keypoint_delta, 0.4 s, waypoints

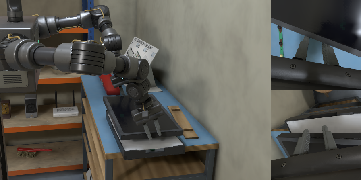R 93 607 1228, 33 94 6, -91 34 -24, 29. L -18 605 1662, 32 94 13, -91 34 -22, 30. Camera 1519, 1 33 94, 100 -3 0

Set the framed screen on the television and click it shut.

R508514476500499503500500503 L511516464507499495499502494
